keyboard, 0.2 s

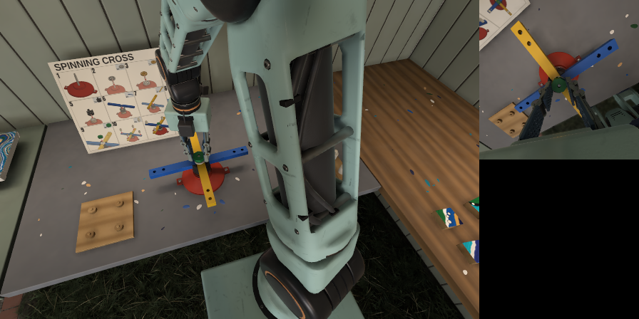R -120 525 406, 0 100 -1, 100 0 -5, 32. Base. Camera 647, 0 81 59, 100 0 0

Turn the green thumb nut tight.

> e22 x10
